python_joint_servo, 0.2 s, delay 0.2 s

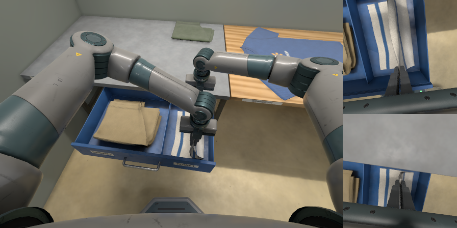R joints 76 26 -94 85 -102 79 -111, 649 -130 763, 0 0 -100, -14 -99 0, 5. L joints 85 0 -112 107 77 -70 102, 423 -98 762, 0 0 -100, -14 -99 0, 5. Torso joints 680. Base. Head 0 54. Camera 129 -1 1394, 58 0 -82, 0 -100 0
right.servo_j([1.330, 0.459, -1.649, 1.492, -1.781, 1.372, -1.935])
right.gripper.move(0.005)
left.servo_j([1.478, 0.001, -1.963, 1.866, 1.349, -1.227, 1.780])
left.gripper.move(0.005)
torso.move(0.680)
base.move(0.000, 0.000, 0.000)
head.move(-0.002, 0.951)

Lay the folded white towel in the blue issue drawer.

right.servo_j([1.297, 0.386, -1.659, 1.421, -1.805, 1.344, -1.925])
right.gripper.move(0.006)
left.servo_j([1.447, 0.061, -2.004, 1.893, 1.291, -1.201, 1.772])
left.gripper.move(0.006)
